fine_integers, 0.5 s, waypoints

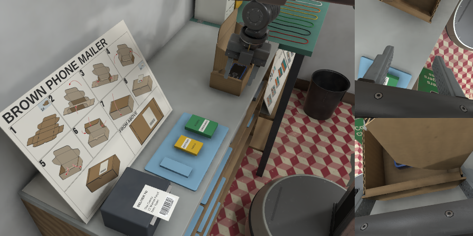R 474 -94 875, 2 73 -68, 100 -3 0, 105. L 432 133 960, 11 0 -99, -99 -13 -11, 59. Base. Camera 281 895 1524, 29 -65 -70, -90 -43 2
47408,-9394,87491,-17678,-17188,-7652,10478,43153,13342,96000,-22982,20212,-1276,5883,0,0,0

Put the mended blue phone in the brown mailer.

47396,-9431,87523,-17656,-17161,-7658,9673,43649,19923,96272,-26627,15293,-885,5883,-2,0,1
